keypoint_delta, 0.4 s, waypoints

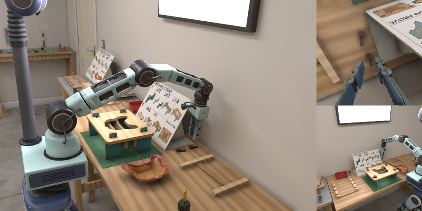R 215 672 1392, -7 98 16, -41 -18 90, 30. Base. Camera 768, 1 35 94, 100 -4 0

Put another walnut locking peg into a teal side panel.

R494567510500501499500501499 B500500500
